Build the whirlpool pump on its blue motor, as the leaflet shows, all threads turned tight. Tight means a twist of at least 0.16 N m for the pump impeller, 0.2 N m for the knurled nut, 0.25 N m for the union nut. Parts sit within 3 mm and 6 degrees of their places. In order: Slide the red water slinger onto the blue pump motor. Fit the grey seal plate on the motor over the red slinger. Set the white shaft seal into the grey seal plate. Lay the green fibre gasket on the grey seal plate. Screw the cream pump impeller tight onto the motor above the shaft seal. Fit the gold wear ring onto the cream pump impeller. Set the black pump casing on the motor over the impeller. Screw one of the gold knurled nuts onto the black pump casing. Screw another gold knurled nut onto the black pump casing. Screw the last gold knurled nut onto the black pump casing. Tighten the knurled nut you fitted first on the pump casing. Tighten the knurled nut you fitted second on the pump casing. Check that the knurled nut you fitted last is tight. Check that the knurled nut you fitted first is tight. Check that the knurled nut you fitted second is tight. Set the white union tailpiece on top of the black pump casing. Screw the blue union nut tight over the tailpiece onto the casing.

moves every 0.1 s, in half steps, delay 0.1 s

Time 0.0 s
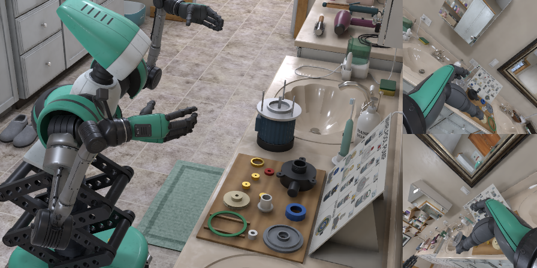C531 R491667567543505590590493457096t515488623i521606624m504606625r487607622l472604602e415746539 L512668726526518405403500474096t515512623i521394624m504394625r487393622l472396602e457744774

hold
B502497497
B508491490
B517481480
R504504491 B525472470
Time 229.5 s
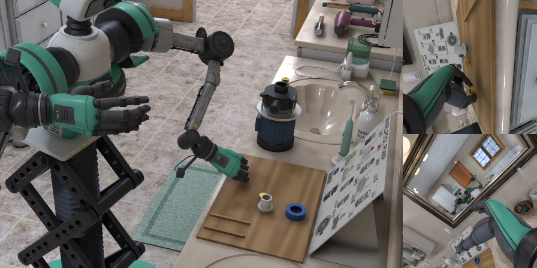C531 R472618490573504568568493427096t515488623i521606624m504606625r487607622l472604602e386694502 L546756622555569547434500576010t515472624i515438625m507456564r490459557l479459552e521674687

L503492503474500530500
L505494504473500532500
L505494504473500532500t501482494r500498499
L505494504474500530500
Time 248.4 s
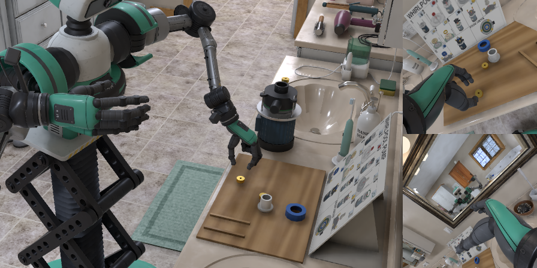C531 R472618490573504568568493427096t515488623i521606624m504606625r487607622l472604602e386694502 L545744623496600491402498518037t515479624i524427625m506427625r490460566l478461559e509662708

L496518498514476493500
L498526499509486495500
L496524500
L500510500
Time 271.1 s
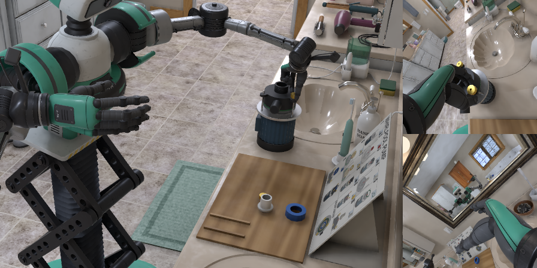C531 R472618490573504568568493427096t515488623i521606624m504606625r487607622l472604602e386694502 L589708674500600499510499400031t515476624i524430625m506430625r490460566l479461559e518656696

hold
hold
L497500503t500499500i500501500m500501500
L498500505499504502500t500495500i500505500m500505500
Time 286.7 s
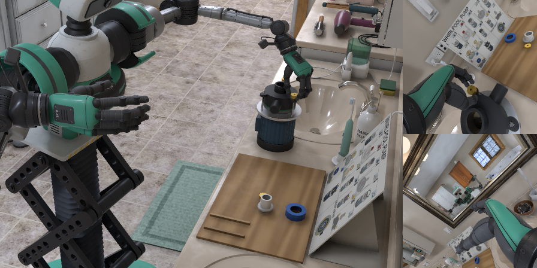C531 R472618490573504568568493427096t515488623i521606624m504606625r487607622l472604602e386694502 L588708675499600500423499564028t516475624i524432625m505431625r490459558l478459552e495655721

L500498500502404496500t499501500l500501504
L501498498502402496500r500501503l500500503
L501500498503398499500i500499500r500500502l500500502
L503500499503390499500r500500502
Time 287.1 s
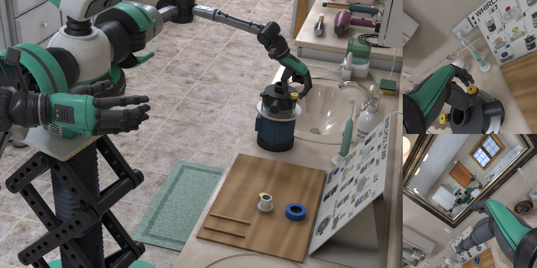C531 R472618490573504568568493427096t515488623i521606624m504606625r487607622l472604602e386694502 L588708675499600499400499493030t515476624i524431625m506430625r490460564l478460557e493655722

L504500500503384499500
L504498500503380499500r500500502l500500501e578500442
L502500501504380502500
L504496500504380500500e583494416
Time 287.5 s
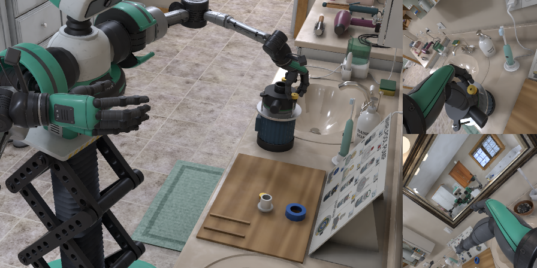C531 R472618490573504568568493427096t515488623i521606624m504606625r487607622l472604602e386693502 L589708675500600498437499422030t515476624i524430625m506430625r490460566l478460559e507655711

L502500496504382502500l501501501
L504496495504382502500
L502500496503402503500
L499500497503444503500
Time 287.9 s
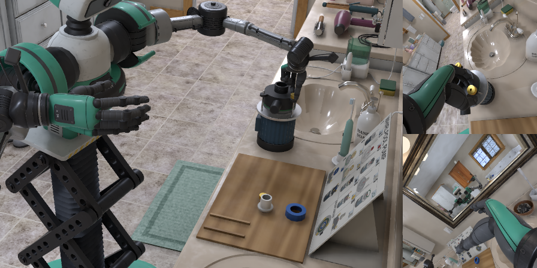C531 R472618489573504568568493427096t515488623i521606624m504606625r487607622l472604602e386694502 L589708674500600499511499401031t515476624i524430625m506430625r490460566l479461560e520656694

L497498501502482501500
hold
L497500501
Lt500496500i500504500m500505500
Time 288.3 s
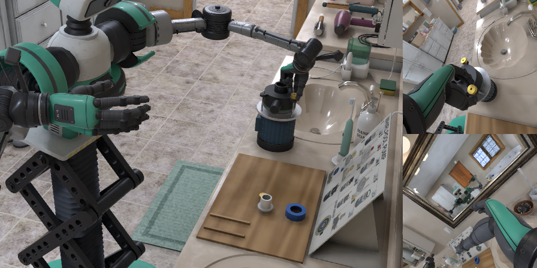C531 R472618490573504568568493427096t515488623i521606624m504606625r487607622l472604602e386694502 L589708674500600500519500402031t515476624i524430625m506430625r490460566l479461560e521656692

L498500504500504500500
L498500505500506500500t500496500i500504500m500502500
L498500504500508500500t500496500i500504500m500499500
L497500501500512500500i500504500
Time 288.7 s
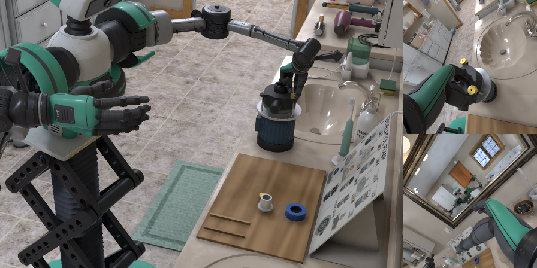C531 R472618490573504568568493427096t515488623i521606624m504606625r487607622l472604602e386694502 L588708675500600500515500401022t515471624i524435625m506433625r490460566l479461560e520656693

L500500500499520502500t500497500i500504500e492492514
L500500500499542502500t500499500i499500500m500502500
L500498500500576500500t500494498i499502499m500505498r500499498l500499498
L497500503498602499500t501490497i499504498m500506498r500500497l500500497
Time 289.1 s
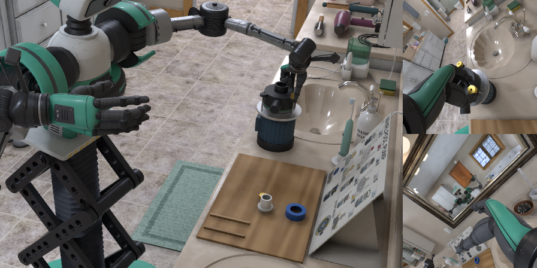C531 R472618489573504568568493427096t515488623i521606624m504606625r487607622l472604602e386694502 L589708674500600500485500401020t516470624i524436625m506434625r490460566l479461559e516655700

L495500502497612501500t500489496i499506498m500505498r500500497l501500497
L495500502497616501500t499487496i499506498m500505498r500500497l501500497
L497500501500616500500t499486495i499507498m500506498r500500497
L497500503498616499500t499485495i499508498r500500497l500500498
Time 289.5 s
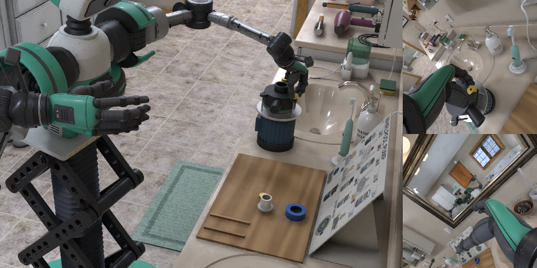C531 R472618490573504568568493427096t515488623i521606624m504606625r487607622l472604602e386694502 L588708674499600500425499434017t517468624i524437625m506435624r490460563l479461556e506655712

L497500503497616501500t499484495m500507498r500500497l500500498
L498500504497612501500i499508498r500500497l500500498e445502535
L499500502498604499500l500499498
L499500502496598498500r500499498l500499498
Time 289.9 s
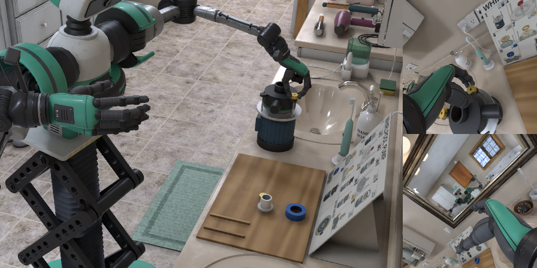C531 R472618490573504568568493427096t515488623i521606624m504606625r487607622l472604602e386694502 L588708675499600501400499508017t516467623i524437625m506435625r491460559l479461553e493655721

L501500503496594500500
L501500503497592501500
L501500503497596501500r499499499l500499499
L501500503497604501500
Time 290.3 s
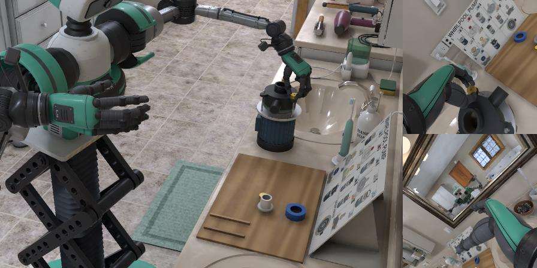C531 R472618490573504568568493427096t515488623i521606624m504606625r487607622l472604602e386694502 L588708675500600501426499567017t515468624i524437625m506435625r491459558l479460552e493655722

L504500502497610501500e575498448
L504500502497612501500r500499499
L504498502500612500500
L503498499499608502500e594500386
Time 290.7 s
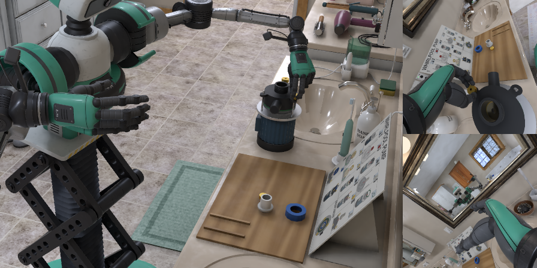C531 R472618490573504568568493427096t515488623i521606624m504606625r487607622l472604602e386694502 L588708676500600500503500600017t516468624i524437625m507435625r490458556l478459551e510655707

L503498499501594503500
L502496496501558503500
hold
hold
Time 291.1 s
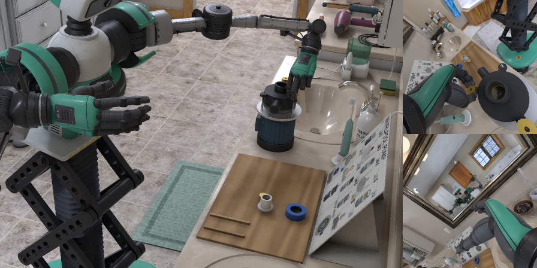C531 R472618490573504568568493427096t515488623i521606624m504606625r487607622l472604602e386694502 L588708676500600499545501589017t516468624i524437625m507435625r490458556l478459551e521656691

L498496499500500500500
Lt499487496i499506498m499506498r500499499
L501498498t498490497i499504499m499504498
hold
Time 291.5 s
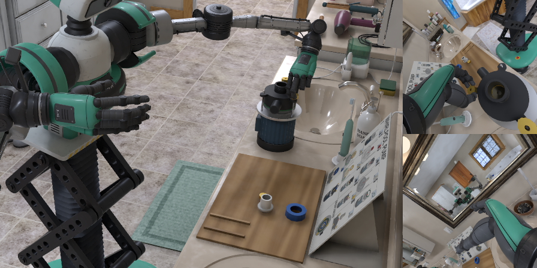C531 R472618490573504568568493427096t515488623i521606624m504606625r487607622l472604602e386694502 L588708676500600499545501589017t516468624i524438625m506435625r490458556l478459551e521655691

Lt499488496i499505498m500505498
Lt499490497i499504499m500504499
L500498496500494500500t500497500i500501500m500501500
L500498496500480500500t500501500i500499500m500499500
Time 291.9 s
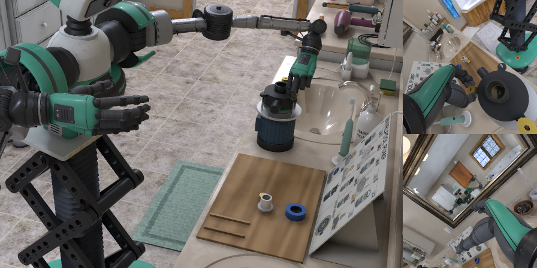C531 R472618490573504568568493427096t515488623i521606624m504606625r487607622l472604602e386694502 L588708675500600499544501590018t515469624i524437625m506435625r490457556l478459551e521656691

L501500498503444499500t500501500i500498500
L500502500503410499500t500501499i500497500m500497500
L497500501500392500500t500501499i500497500m500497500
L496498500498388499500t500503500i500496500m500497500
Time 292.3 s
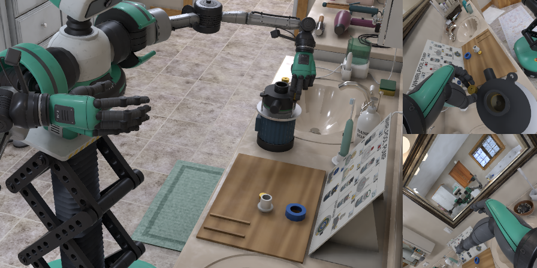C531 R472618489573504568568493427096t515488623i521606624m504606625r487607622l472604602e386694502 L589708675500600501502499600023t515471624i524434625m506433625r490457556l478459551e513655704

L496500498499388497500i500498500m500499500
L499500497499392497500t500503500i500498500r500501502l500501501
L499498497499398497500t500502500l501502503
L499498497499404497500t500502500i500499500m500499500r500501505l500502505
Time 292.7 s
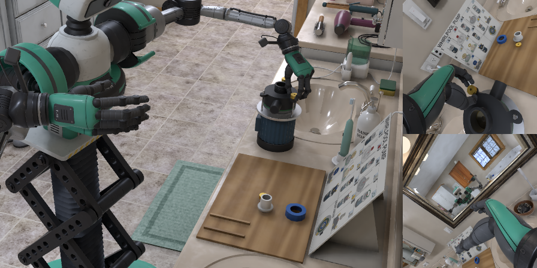C531 R472618490573504568568493427096t515488623i521606624m504606625r487607622l472604602e386694502 L588708675499600500433499574028t515474624i524432625m506431625r490458557l478459551e497655719

L500498500501406498500r500501503e474504515
L500500500501408498500i500499500r500501507
L501500498501404498500r500501505l500499503
L503498499503398499500r500501505
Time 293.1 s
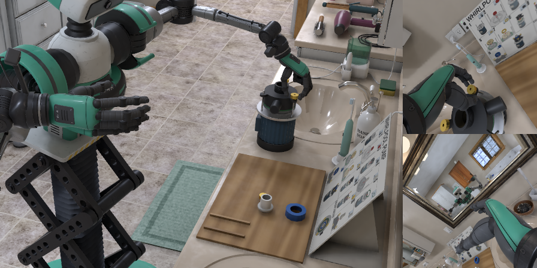C531 R472618490573504568568493427096t515488623i521606624m504606625r487607622l472604602e386694501 L588708675499600499402500518030t515476624i524430625m506430625r490460563l478461556e491655723

L502498501503392499500l501500502
L502500501503388499500e565498456
L502500501503400499500l500500501
L503498499503438499500l500500501
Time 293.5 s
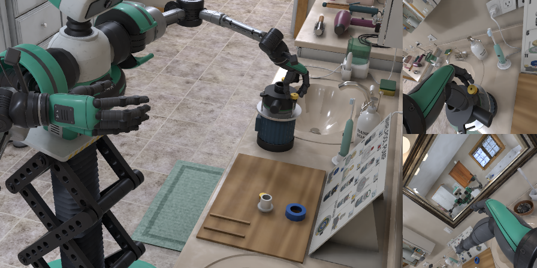C531 R472618490573504568568493427096t515488623i521606624m504606625r487607622l472604602e386694502 L588708675500600499416500446031t515476624i524430625m506430625r490460566l479461558e499656718

hold
hold
hold
L499500502501502503500t500497500i500503500m500503500
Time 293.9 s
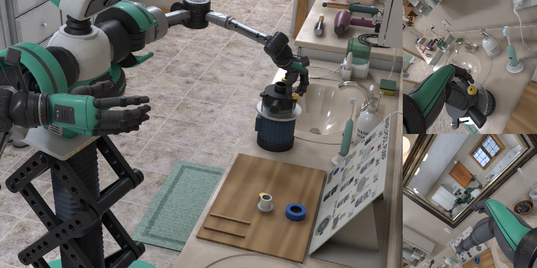C531 R472618490573504568568493427096t515488623i521606624m504606625r487607622l472604602e386694502 L588708675501600500427500432031t515476624i524430625m506430625r490460566l479461559e504656713

L499500502499504502500t500496500i500504500m500504500
L500500500500506500500i500504500
L500498500500510500500t500497500i500504500m500504500
L499498502500518500500t500497500i500504500m501504500
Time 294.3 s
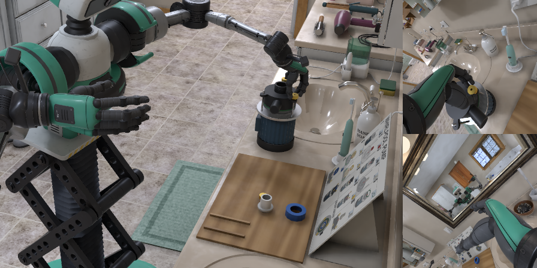C531 R472618490573504568568493427096t515488623i521606624m504606625r487607622l472604602e386694502 L588708675500600500425500434023t515472624i524434625m506434625r490460566l479461559e504656714

L497500501500530500500i500504500m501499500
L498500499499560502500t500501500i499500500m500499500
L498500499499588502500t500494498i499503499m500503499r500499499l500500499
L497500501497604501500t501487497i499506498m499508498r500500497l500500497
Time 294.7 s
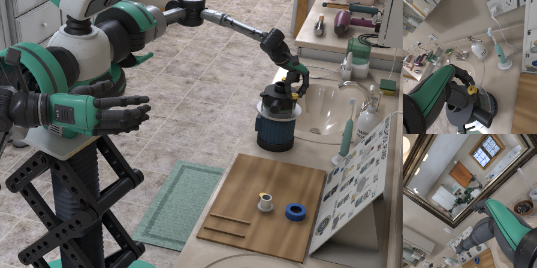C531 R472618490573504568568493427096t515488623i521606624m504606625r487607622l472604602e386694502 L588708675499600500408499460021t515471624i524436626m506434625r490460566l479461559e500655717

L497500501498606499500t501482494i499510497m500510496l501500497
L497500501496602498500r500500497
L499500502498596499500t500484495i498510497m500510497r500500497l501499498
L499500502497594501500m499510497l500500498
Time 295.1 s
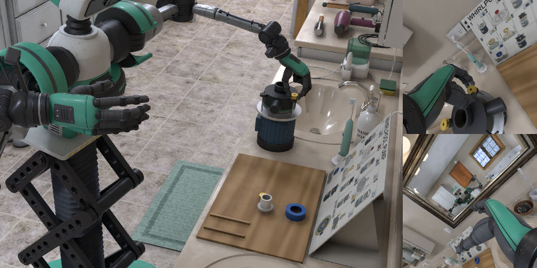C531 R472618490573504568568493427096t515488623i521606624m504606625r487607622l472604602e386693502 L588708675500600500405499531017t516468623i524437625m507435625r491460563l479460556e491653722

L499500502497594501500r500500497l500500498
L499500502497596501500r500500497l500500498
L501498503497600501500
L502498501497606501500t500483494i499509497r499499497l500499498
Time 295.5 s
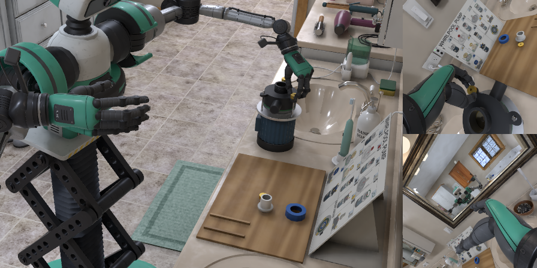C531 R472618490573504568568493427096t515488623i521606624m504606625r487607622l472604602e386694502 L588708675500600500444499583017t516468624i523437625m506436625r491460559l479460553e496654720

L502498501497608501500e583508425
L502498501500606500500
L502496501502604501500r500499499l500499499
L500496500501588503500
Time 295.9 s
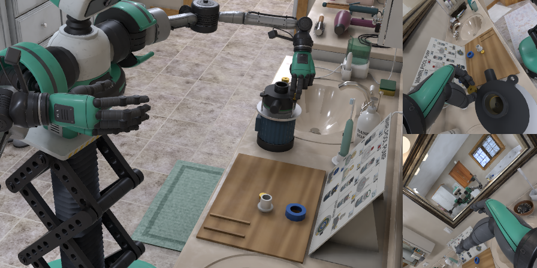C531 R472618490573504568568493427096t515488623i521606624m504606625r487607622l472604602e386693502 L588708676501600500524500597017t516468624i523437625m506436625r490459557l478459552e516657701

L501496498499552502500
Lt499484495m500510496r500498499
hold
hold
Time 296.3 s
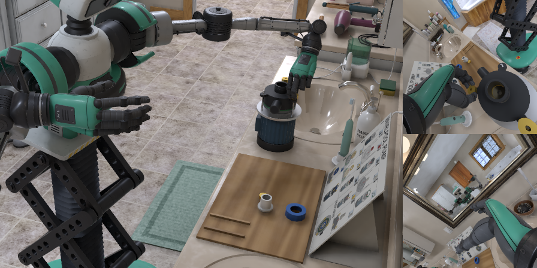C531 R472618490573504568568493427096t515488623i521606624m504606625r487607622l472604602e386693502 L588708675500600499545501589017t516469624i523437625m506436625r490458556l478458551e521657691

L498496499502500501500t499490497i499506499m500506498
Lt500498500i500501500m500501500r500501500
Lt500501500i500499500m500499500
Lt500501500i500498500m500498500
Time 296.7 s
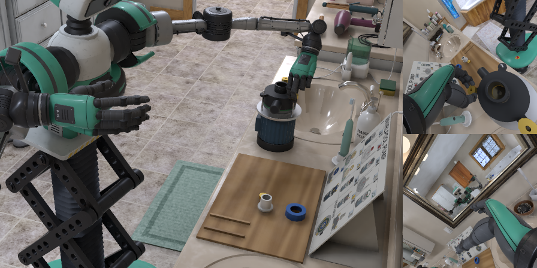C531 R472618490573504568568493427096t515488623i521606624m504606625r487607622l472604602e386693502 L588708675500600499545501589020t516471624i523437625m506435626r490458556l478458551e521657691

L500498500t500501500i500497500m500498500
Lt500501500i500497500m500497500
Lt500506500i500494500m500495500r500501502l500501502
Lt499506500m500495500r500501506l500501503
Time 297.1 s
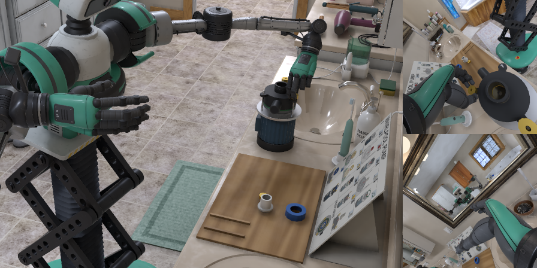C531 R472618490573504568568493427096t515488623i521606624m504606625r487607622l472604602e386694502 L588708675500600499545501589026t516473624i523433625m506432626r490458556l478458551e521657691

Lr500501506l501503504
Lr500501503l501501505
Lr500500502l500500503
Lr500500502l500500503
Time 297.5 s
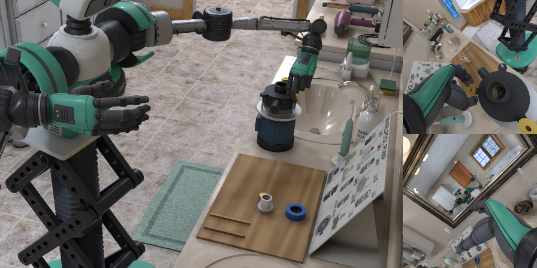C531 R472618490573504568568493427096t515488623i521606624m504606625r487607622l472604602e386694502 L588708675500600500545501589034t516477624i523429625m506429626r490460562l479460557e521657691

hold
Lr500500502
Lr500500502l500500501
L500494500t499502500i500498500m500499500
L500478500
L497462492500496500500r500500501
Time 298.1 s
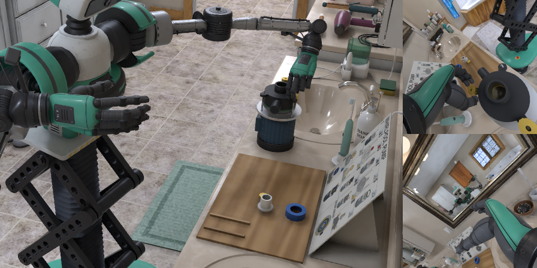C531 R472618490573504568568493427096t515488623i521606624m504606625r487607622l472604602e386694502 L588707675500600500545501589035t515478624i523428625m506428626r490460565l478461559e521656691

L491454476500484500500
L485460460500474500500
L479478449500466500500
L477498442500462500500
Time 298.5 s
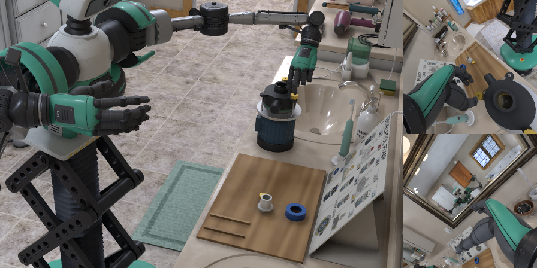C531 R472618490573504568568493427096t515488623i521606624m504606625r487607622l472604602e386693502 L587700671500600500537500593037t515479624i523427625m506428626r490460566l478461559e518655697

L476512439498460499500
L476520441498460499500
L477524444498460499500
L478528446498460499500
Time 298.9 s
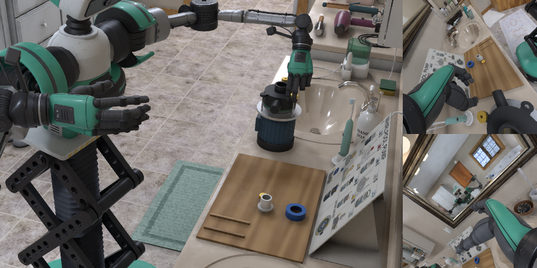C531 R472618490573504568568493427096t515488623i521606624m504606625r487607622l472604602e386694502 L582701659500600500510500599037t515479624i523427625m506428626r490460566l478461559e510655708

L479532447498460499500
L481536450498460499500
L481536450500460500500
L481538448500460500500
